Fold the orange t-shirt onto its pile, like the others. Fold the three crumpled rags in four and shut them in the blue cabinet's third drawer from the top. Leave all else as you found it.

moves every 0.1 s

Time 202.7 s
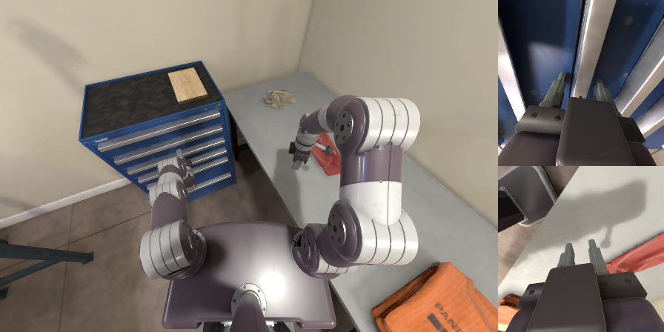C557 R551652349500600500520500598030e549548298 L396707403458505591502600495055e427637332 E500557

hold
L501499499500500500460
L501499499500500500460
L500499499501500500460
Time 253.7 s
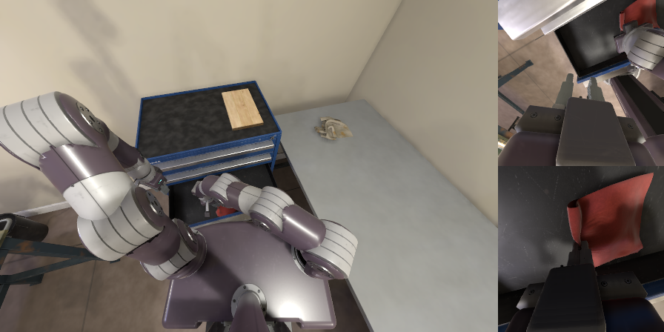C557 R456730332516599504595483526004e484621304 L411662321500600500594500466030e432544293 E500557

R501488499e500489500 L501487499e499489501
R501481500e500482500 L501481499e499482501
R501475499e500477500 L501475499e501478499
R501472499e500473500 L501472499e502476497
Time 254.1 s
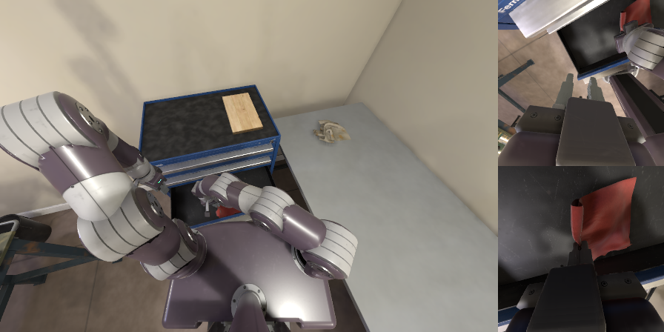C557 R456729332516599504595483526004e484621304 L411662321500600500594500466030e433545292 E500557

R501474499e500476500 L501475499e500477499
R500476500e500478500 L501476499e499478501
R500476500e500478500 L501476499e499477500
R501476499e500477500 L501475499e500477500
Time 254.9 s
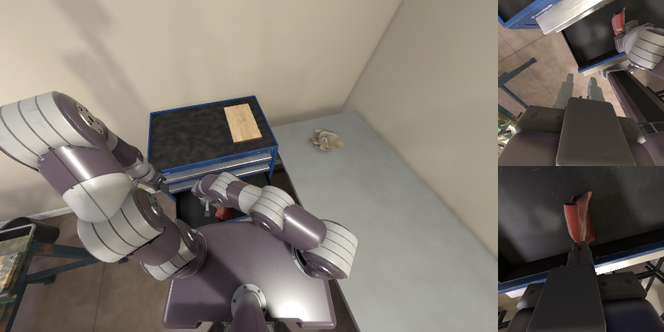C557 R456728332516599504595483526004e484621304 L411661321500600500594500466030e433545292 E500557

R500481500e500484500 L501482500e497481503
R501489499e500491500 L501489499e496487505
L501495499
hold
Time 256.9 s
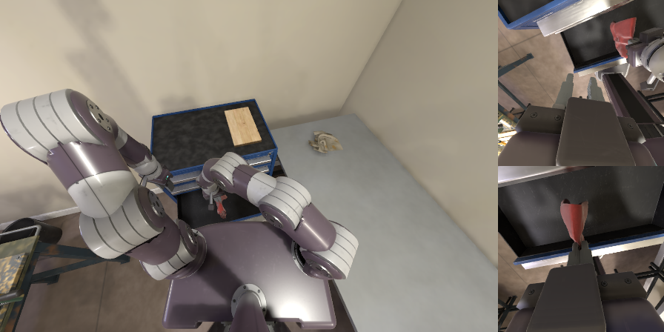C557 R461709333506600502596494527004e489598307 L416663325500600500597500476030e434544295 E500557

R515464503498501504500 L514499505500494500500
R517468503499501504500 L515498505501495500500
R519470503499501504500 L515498505501495499500
R522473504499502502500 L516499505500496499500
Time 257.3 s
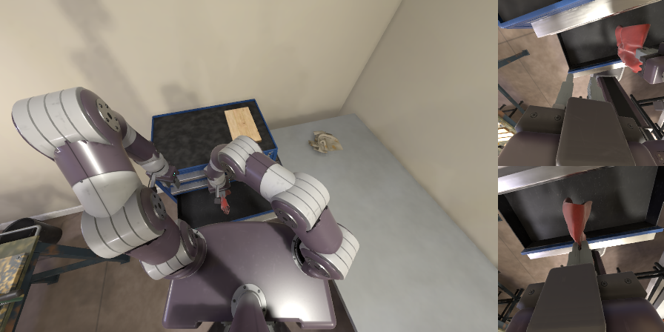C557 R468696335499600501597500525004e496583308 L422662327500600500599500484030e437544296 E500557

R524475505499503500500 L517499505500496500500
R526476506500504499500 L519499506500496500500
R528476506500504499500 L520499506500497500500
R531477507500504500500 L521499506500497499500
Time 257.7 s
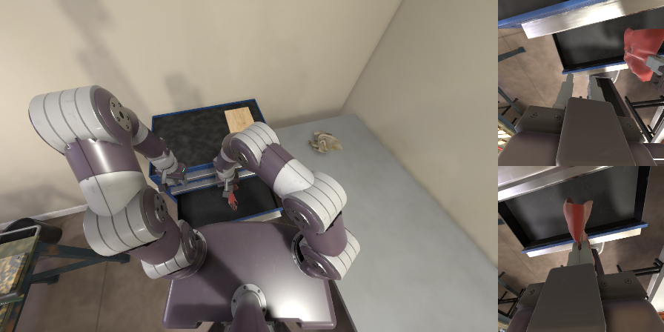C557 R479686337500600500598500520004e504572308 L429663330499600499599501488030e441544297 E500557

R534478507500504500500 L521499506501497499500
R536479508500504499500 L522499506501496500500
R538481509499503499500 L523499506500496500500
R540484510499504499500 L524499506500497499500
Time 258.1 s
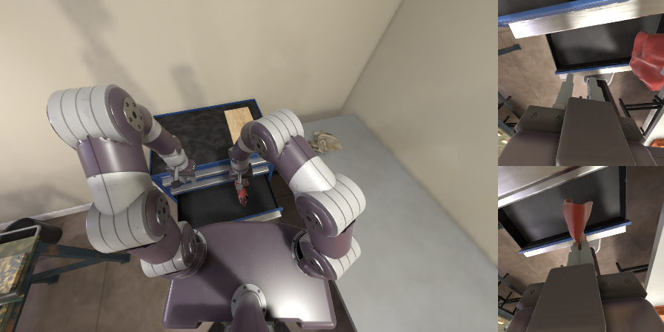C557 R494678341499600500599501515004e515564309 L438663333499600500600501494030e445544299 E500557

R542486510500504499500 L525499507500497499500
R542488509500504499500 L525499506501497500500
R541489509500503499500 L524499505501497500500
R534492508500503499500 L520499504500497499500
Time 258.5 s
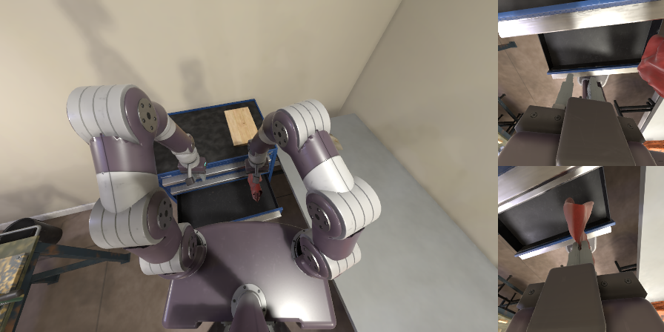C557 R510673345500600500599500510004e525559310 L448663336499600500600501499030e450545300 E500557

R526495506 L514499503500498499500
R514498503 L507499501
R505499500 L503499500
hold
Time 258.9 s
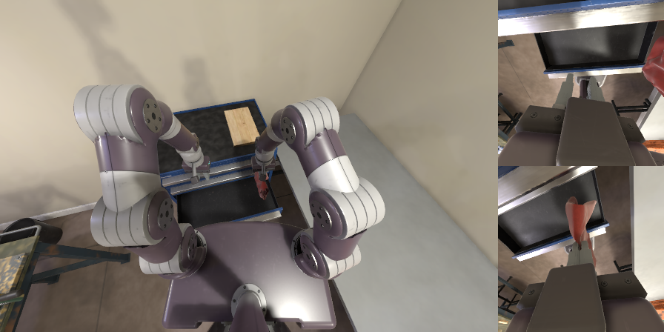C557 R516672347500600500600500509004e529558310 L451663337500600500600500500030e452545301 E500557

L500499499
hold
hold
hold
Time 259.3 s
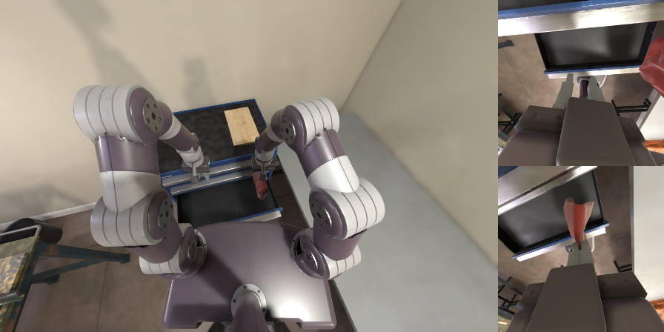C557 R516672347500600500600500509004e529558310 L451663337500600500600500500030e452545301 E500557

hold
hold
hold
hold
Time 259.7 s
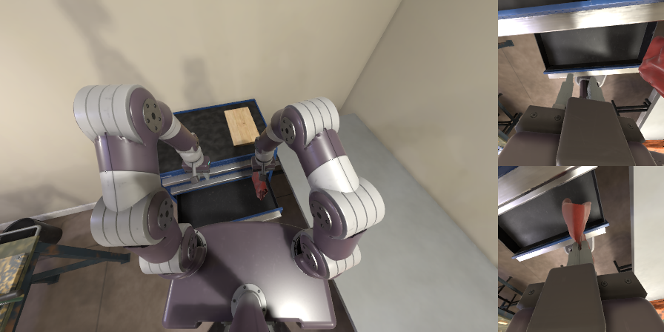C557 R516672347500600500600500509004e529558310 L451663337500600500600500500030e452545301 E500557

hold
hold
hold
hold
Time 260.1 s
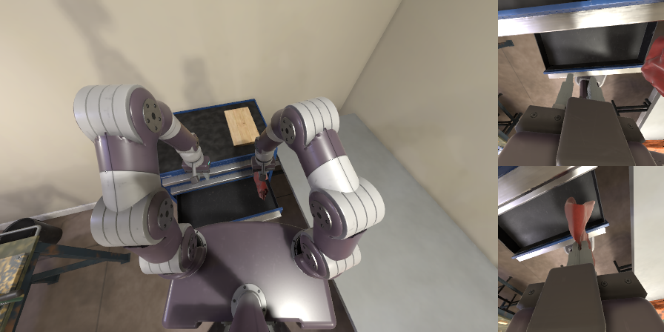C557 R516672347500600500600500509004e529558310 L451663337500600500600500500030e452545301 E500557

hold
hold
hold
hold
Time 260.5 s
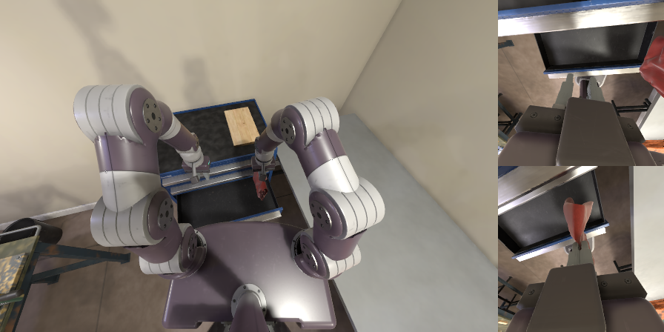C557 R516672347500600500600500509004e529558310 L451663337500600500600500500030e452545301 E500557

hold
hold
hold
hold
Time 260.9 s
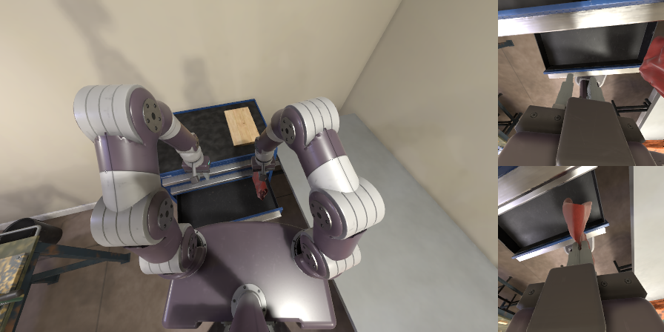C557 R516672347500600500600500509004e529558310 L451663337500600500600500500030e452545301 E500557

hold
hold
hold
hold
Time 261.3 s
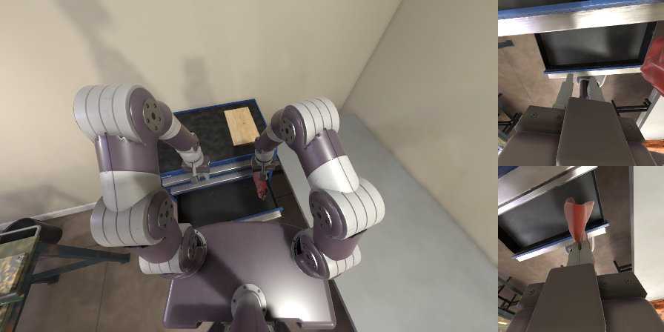C557 R516672347500600500600500509004e529558310 L451663337500600500600500500030e452545301 E500557

hold
hold
hold
hold
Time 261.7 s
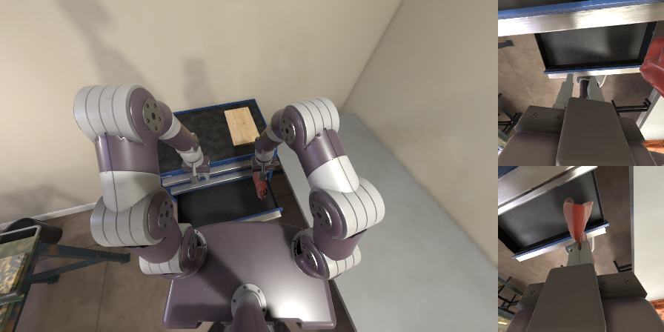C557 R516672347500600500600500509004e529558310 L451663337500600500600500500030e452545301 E500557

hold
hold
hold
hold
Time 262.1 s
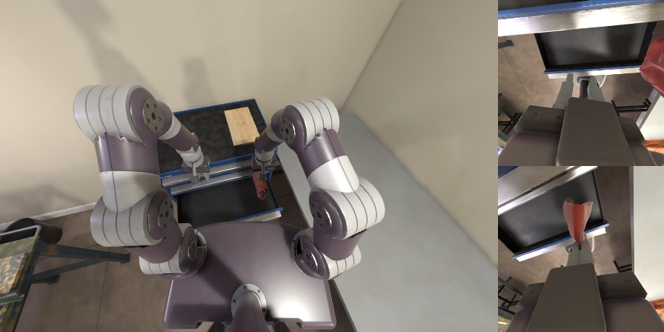C557 R516672347500600500600500509004e529558310 L451663337500600500600500500030e452545301 E500557

hold
hold
B500500498
B502498493
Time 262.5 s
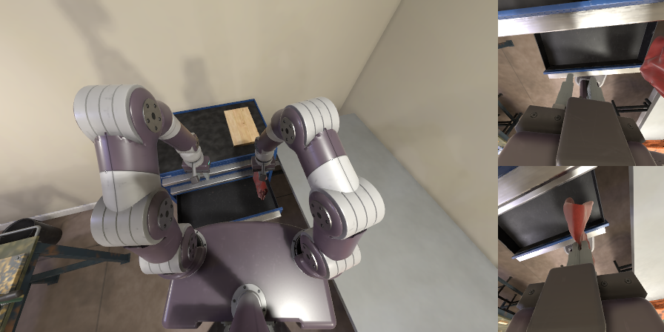C557 R516672347500600500600500509004e529558310 L451663337500600500600500500030e452545301 E500557

B503496485
B505494477
B507493468
B509491461
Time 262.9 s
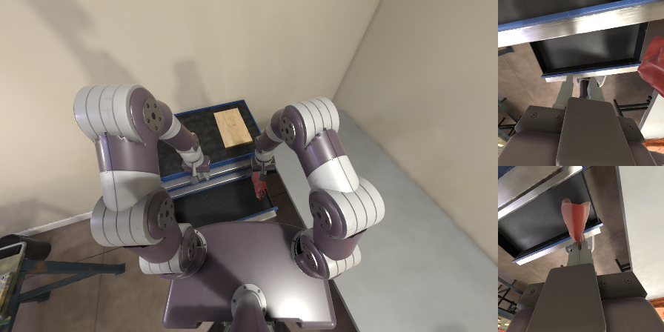C557 R516672347501600500600499509004e530558311 L451663337500600500600500500030e452545301 E500557

B510489454
B511487448
B512486441
B514485435
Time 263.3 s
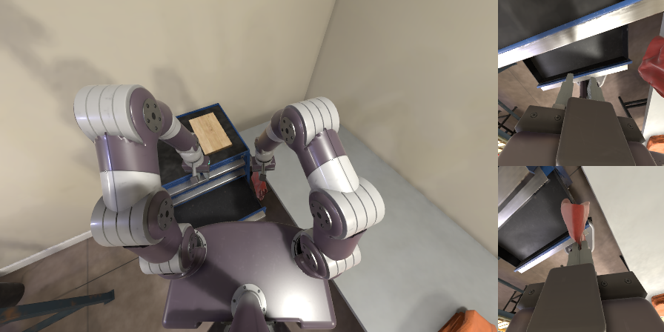C557 R516672347500600500600500509004e527558310 L451663337500600500600500500030e450545299 E500557

B515483430
B516481425
B516481421
B516481419
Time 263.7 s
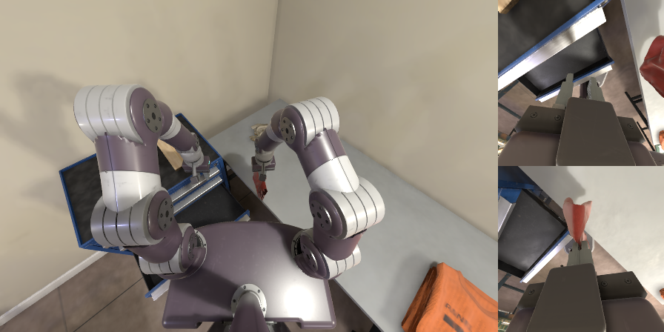C558 R516673347500600500600500509004e527558310 L451663337500600500600500500030e450545298 E500557

B517480417
B517479415
B517479415
B518479415
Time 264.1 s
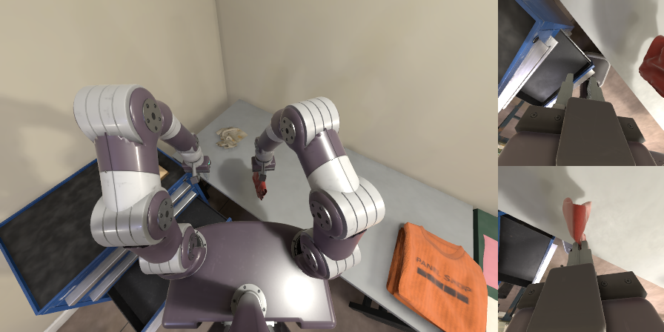C557 R516672347500600500600500509004e526558310 L451663337500600500600500500030e450545298 E500557

B518479415
B517480418
B516480420
B516481424
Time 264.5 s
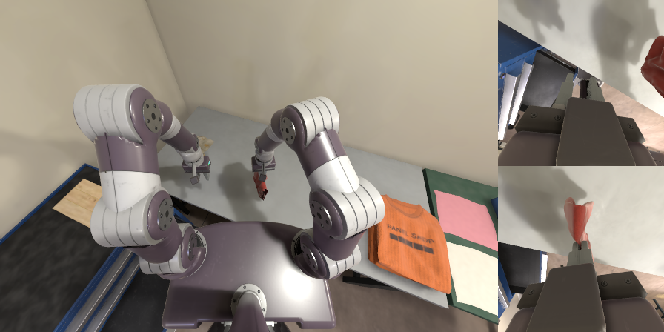C558 R515673346500600500600500509004e529558310 L451663336500600500600500500030e452545300 E500557

B515482427
B514484432
B513485438
B512486443
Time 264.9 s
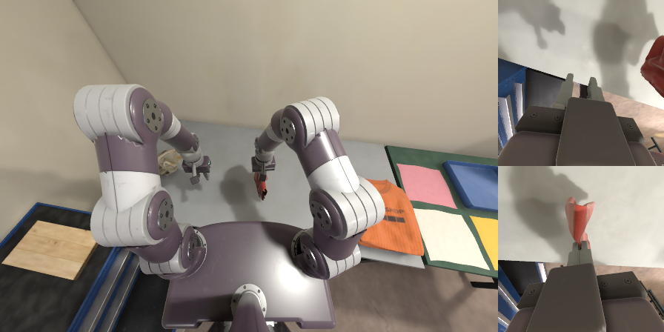C557 R515672347500600500600500509004e527558310 L451663337500600500600500500030e450545299 E500557

B511488449
B509490457
B508492464
B506493472
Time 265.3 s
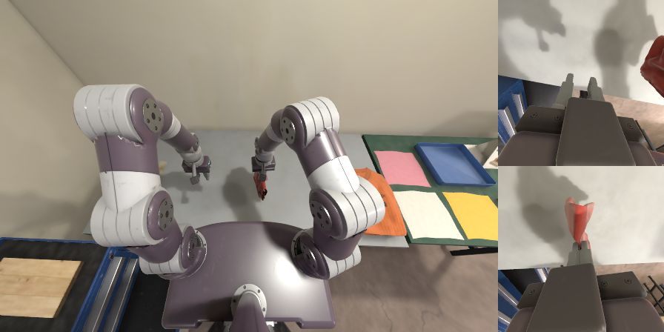C557 R515672347500600500600500509004e528558310 L450662337500600500600500500030e451545300 E500557

B504495480
B502497488
hold
hold
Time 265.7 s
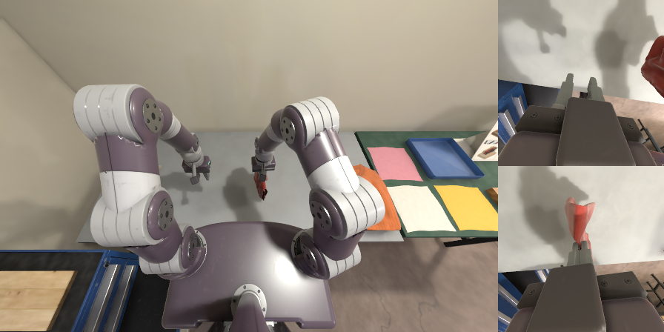C557 R515672347500600500600500509004e529558310 L450662337500600500600500500030e452545301 E500557

hold
hold
hold
hold
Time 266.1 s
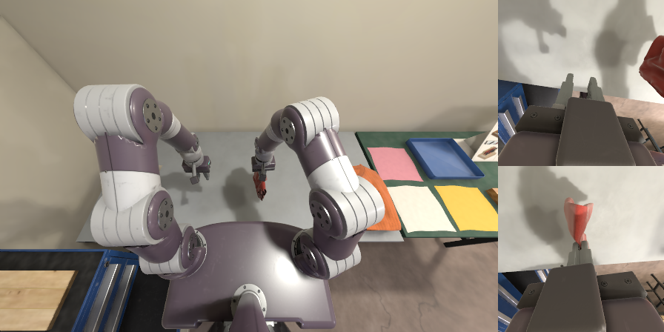C557 R516672347500600500600500509004e529558310 L451663337500600500600500500030e452545301 E500557

hold
hold
hold
hold
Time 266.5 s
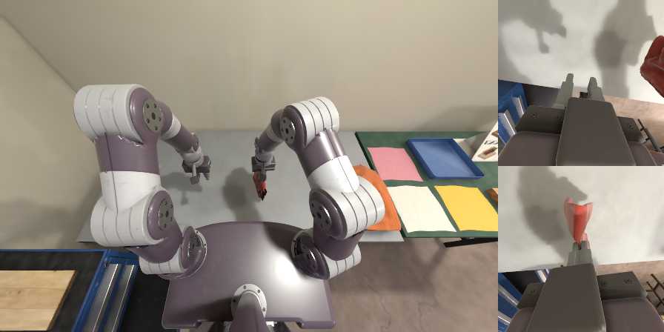C557 R516672347500600500600500509004e529558310 L451663337500600500600500500030e452545301 E500557

hold
hold
hold
R511502499 L498500499
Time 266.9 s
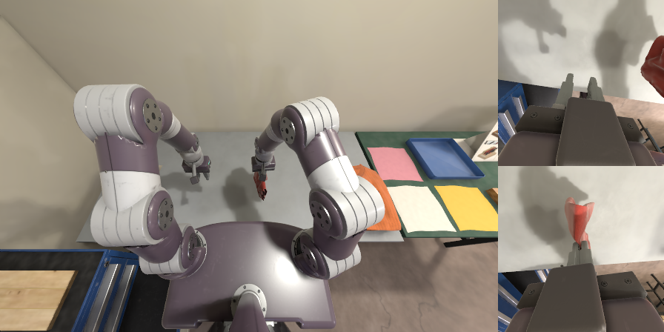C557 R516672347500600500600500509004e529558310 L450663337500600500600500500030e452545301 E500557

R523505499 L496500499
R532508499 L493501499
R534510500 L491503498
R529513499 L489504498
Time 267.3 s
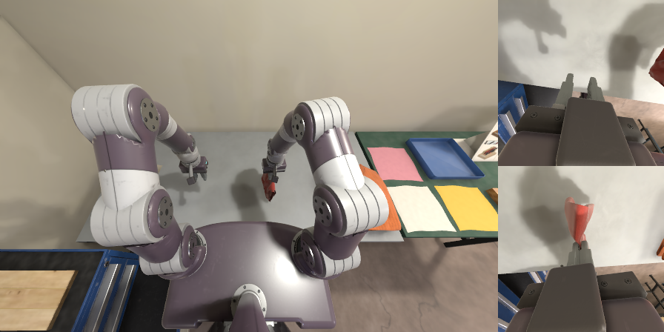C557 R529677347500600500600500509004e535559313 L447664337500600500600500500030e450545302 E500557

R521515499 L488504498
R508515499 L487504499
R497515498500500500500 L486505499
R482516499 L486506499
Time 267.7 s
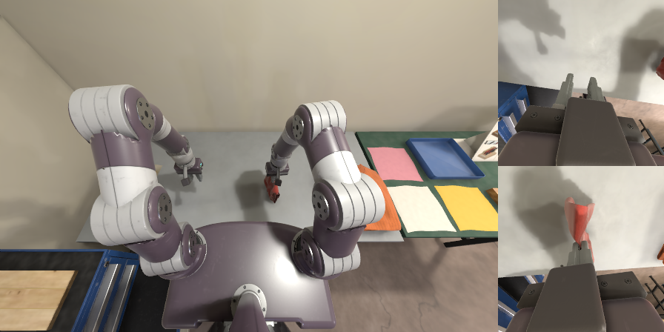C557 R531684347500600499600500509004e537563316 L441666337500600500600500500030e447547303 E500557

R472516499 L486506499
R468517499 L486506499
R469517499 L487504499
R471516499 L488503499
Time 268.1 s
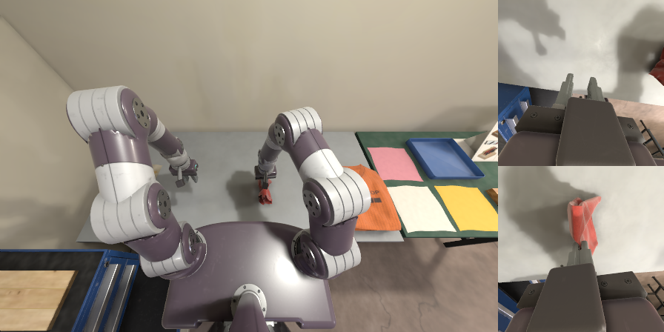C557 R518691347501600499600499509004e529570319 L436669337500600500600500500030e444549305 E500557

R472516499 L490502499
R472516499 L490502499
R472517499 L491502499
R473518499 L491503499
